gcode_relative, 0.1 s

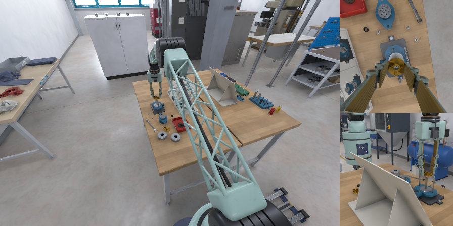R 1081 -48 154, 0 1 -100, 36 93 1, 49. Camera 59 182 858, 70 -25 -66, -34 -94 0

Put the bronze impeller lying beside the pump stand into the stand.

G91 G1 X-0.5 Y0.0 Z-3.7 A0.1 B0.0 C0.4 S40.4
